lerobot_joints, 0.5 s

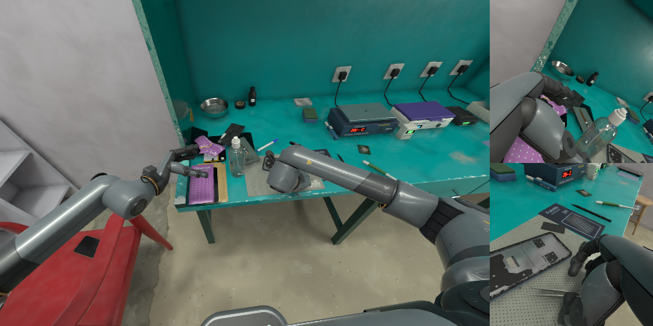R joints 33 52 -48 106 -160 96 -44, 538 -226 22, 36 11 -93, 19 -98 -4, 11, tips 17 27 108, 26 66 109, 6 44 74, -13 40 67. L joints 11 58 -28 112 -132 16 -95, 552 84 164, 28 -89 -37, -95 -30 0, 96, tips 16 11 122, 29 -105 124, 6 -105 124, -18 -105 121. Torso joints 616. Camera 128 -9 618, 66 -8 -75, -12 -99 0
{"right_j1.pos": 33.0, "right_j2.pos": 52.3, "right_j3.pos": -48.3, "right_j4.pos": 106.1, "right_j5.pos": -160.4, "right_j6.pos": 95.9, "right_j7.pos": -43.9, "right_grip.pos": 12, "right_thumb_x.pos": 17.5, "right_thumb_y.pos": 26.8, "right_thumb_z.pos": 107.6, "right_index_x.pos": 25.7, "right_index_y.pos": 65.8, "right_index_z.pos": 109.0, "right_middle_x.pos": 5.6, "right_middle_y.pos": 43.6, "right_middle_z.pos": 74.5, "right_ring_x.pos": -13.1, "right_ring_y.pos": 40.4, "right_ring_z.pos": 66.5, "left_j1.pos": 10.9, "left_j2.pos": 58.4, "left_j3.pos": -27.6, "left_j4.pos": 111.7, "left_j5.pos": -132.3, "left_j6.pos": 16.0, "left_j7.pos": -94.9, "left_grip.pos": 100, "left_thumb_x.pos": 16.4, "left_thumb_y.pos": 11.3, "left_thumb_z.pos": 122.3, "left_index_x.pos": 28.9, "left_index_y.pos": -104.7, "left_index_z.pos": 124.0, "left_middle_x.pos": 5.6, "left_middle_y.pos": -104.5, "left_middle_z.pos": 124.2, "left_ring_x.pos": -17.8, "left_ring_y.pos": -105.2, "left_ring_z.pos": 121.1, "t1.pos": 615.8}

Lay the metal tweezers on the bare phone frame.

{"right_j1.pos": 34.2, "right_j2.pos": 52.6, "right_j3.pos": -51.6, "right_j4.pos": 104.9, "right_j5.pos": -160.0, "right_j6.pos": 94.2, "right_j7.pos": -41.5, "right_grip.pos": 13, "right_thumb_x.pos": 17.3, "right_thumb_y.pos": 25.9, "right_thumb_z.pos": 107.8, "right_index_x.pos": 25.6, "right_index_y.pos": 65.8, "right_index_z.pos": 108.6, "right_middle_x.pos": 5.6, "right_middle_y.pos": 43.5, "right_middle_z.pos": 74.3, "right_ring_x.pos": -13.0, "right_ring_y.pos": 40.4, "right_ring_z.pos": 66.4, "left_j1.pos": 10.9, "left_j2.pos": 58.3, "left_j3.pos": -27.7, "left_j4.pos": 111.6, "left_j5.pos": -132.3, "left_j6.pos": 16.0, "left_j7.pos": -94.9, "left_grip.pos": 100, "left_thumb_x.pos": 16.6, "left_thumb_y.pos": 10.6, "left_thumb_z.pos": 122.3, "left_index_x.pos": 28.4, "left_index_y.pos": -104.0, "left_index_z.pos": 123.9, "left_middle_x.pos": 5.6, "left_middle_y.pos": -104.4, "left_middle_z.pos": 124.1, "left_ring_x.pos": -18.1, "left_ring_y.pos": -104.5, "left_ring_z.pos": 121.1, "t1.pos": 617.0}
